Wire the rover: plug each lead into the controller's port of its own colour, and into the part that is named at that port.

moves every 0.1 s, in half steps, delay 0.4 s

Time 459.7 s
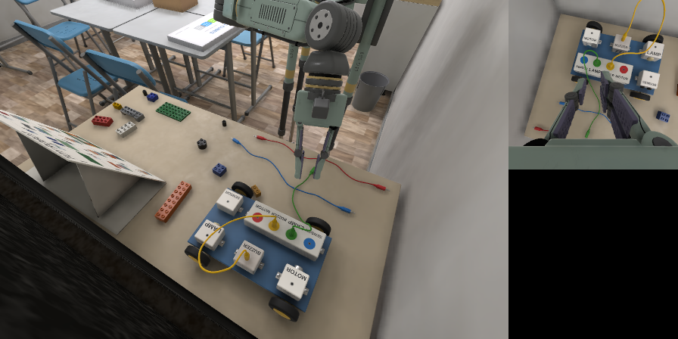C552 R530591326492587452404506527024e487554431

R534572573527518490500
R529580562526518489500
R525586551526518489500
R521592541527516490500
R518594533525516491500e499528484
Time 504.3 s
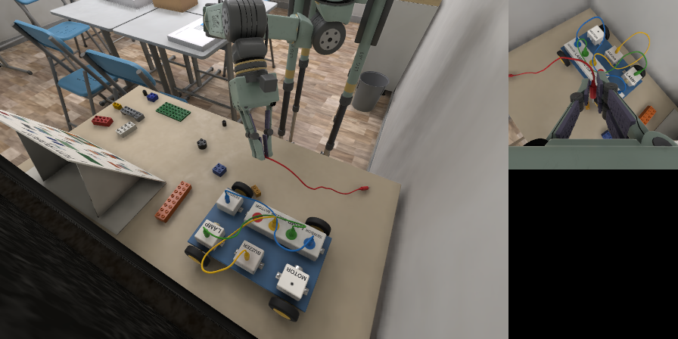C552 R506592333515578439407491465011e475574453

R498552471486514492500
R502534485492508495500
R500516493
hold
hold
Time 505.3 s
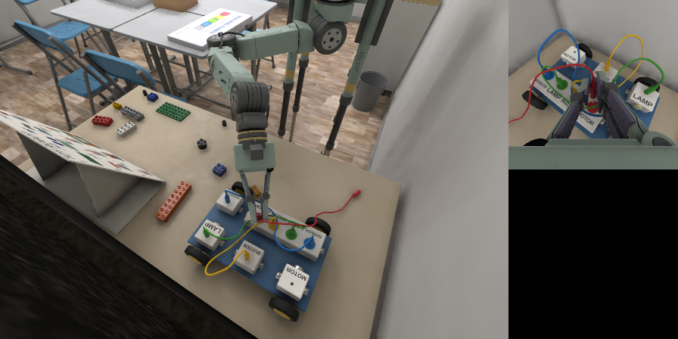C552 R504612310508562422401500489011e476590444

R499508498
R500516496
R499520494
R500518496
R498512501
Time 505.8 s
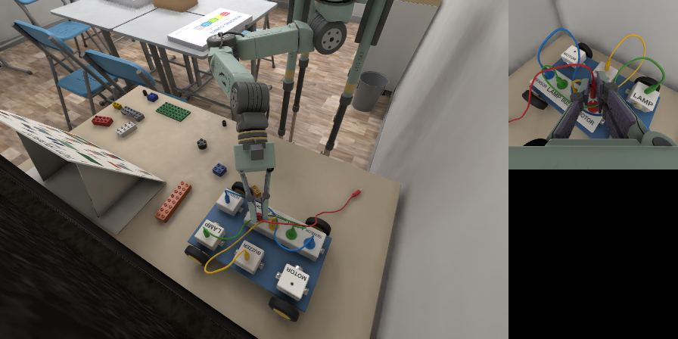C552 R504613310508562422401500489011e476590444

R498506508
R497502518
R498500527
R499500529500500500500
R496502528
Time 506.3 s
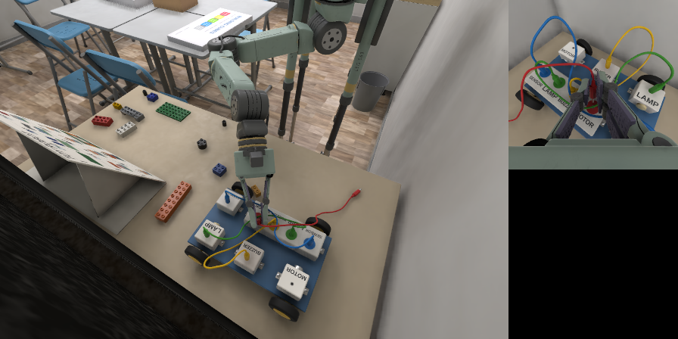C552 R504617309508562422401500489011e477593443

R497502521
R499500513
R500500500
R499498491
R501492483
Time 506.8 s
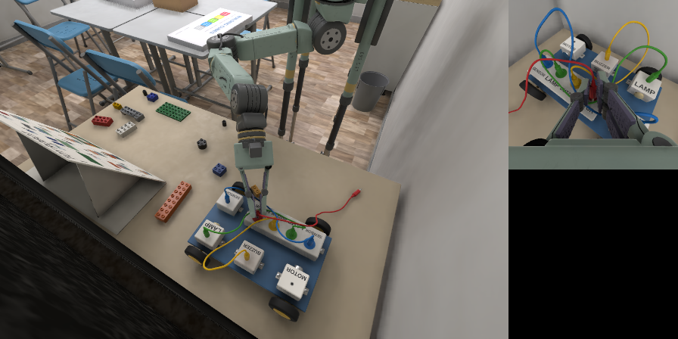C552 R503617316508562422401500490011e475593450

R504488476
R505486473
R501486476
R501488483
R501490487
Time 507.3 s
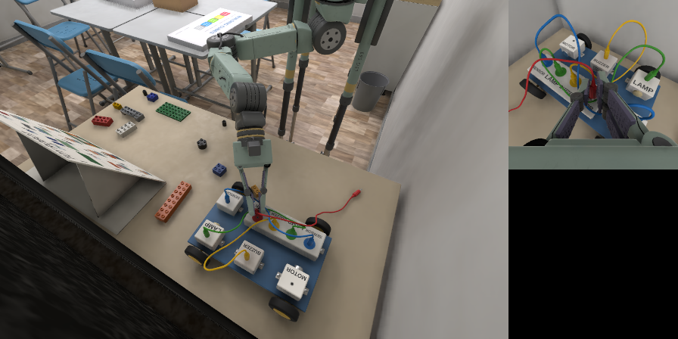C552 R503616315508562422401500490011e475593449

hold
hold
hold
hold
hold
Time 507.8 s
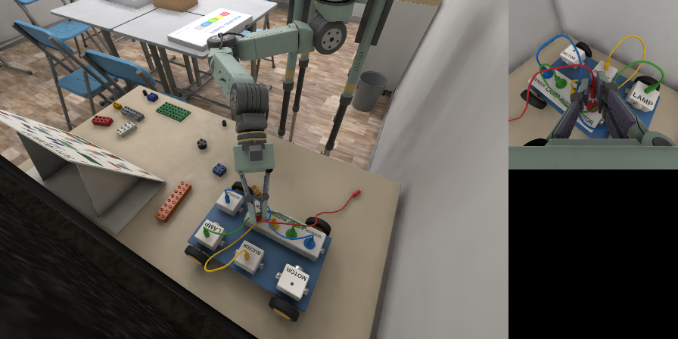C552 R504613310508562422401500489011e477591444

hold
R499508503
R499518506
R497520507
R499516506
R502514503
R501512502
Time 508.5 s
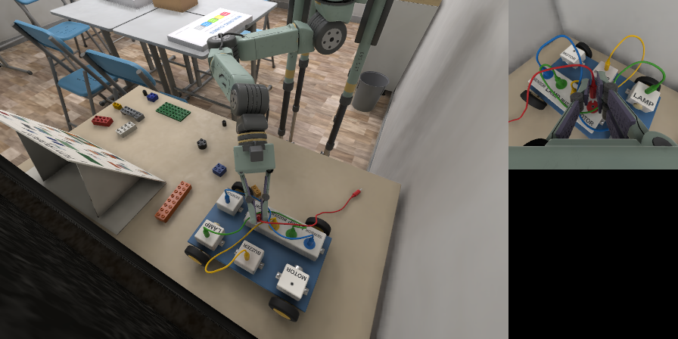C552 R504614310508562422401500490011e477591444

R499506503
R499500506503500501500
R499498510507500500500
R499498513510500501500
R500498514513500501500
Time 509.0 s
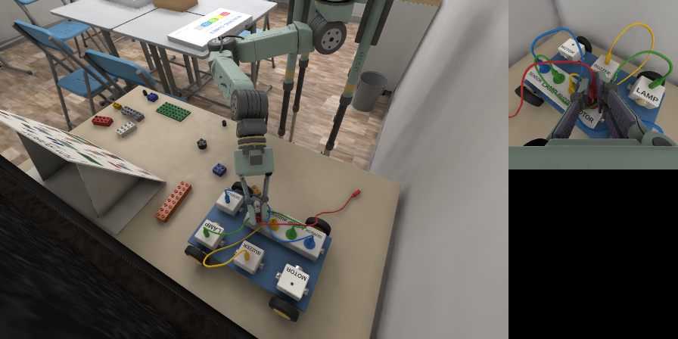C552 R504618311508562422401500490011e476594445

R498498515513500501500
R498500515512500500500
R499504510510500501494
R500506504506500501494
R499510503503500501494
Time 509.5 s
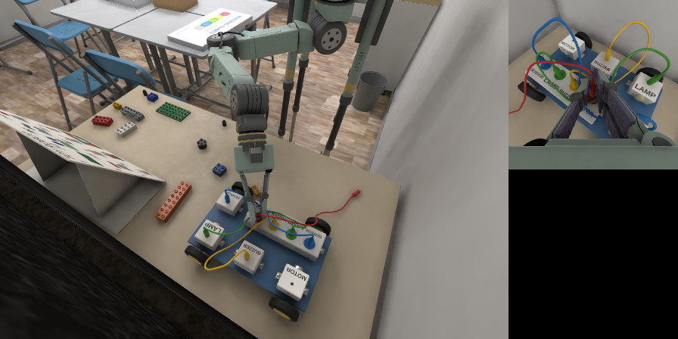C552 R503617313508567426401500489012e476591445

hold
hold
hold
R500514500504502500500
R500518500507502500500
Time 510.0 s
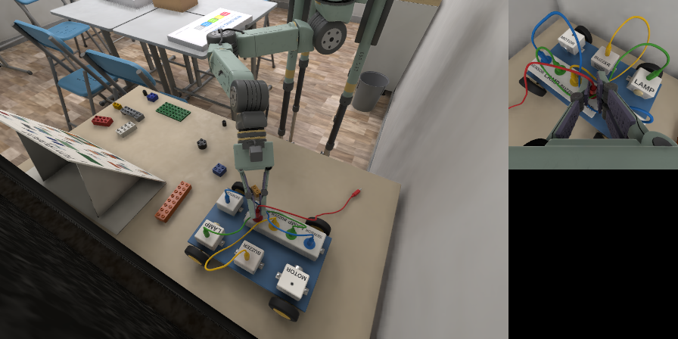C552 R503617315508570429401500489011e476588445

R500518500
R500522500
R500526500
R500530500
R500534500
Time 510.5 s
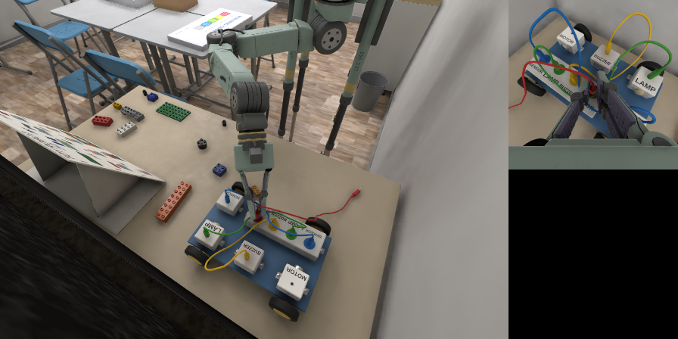C552 R503618315507571430400500490011e476588444

R500530500
R500532500
hold
hold
R500524500
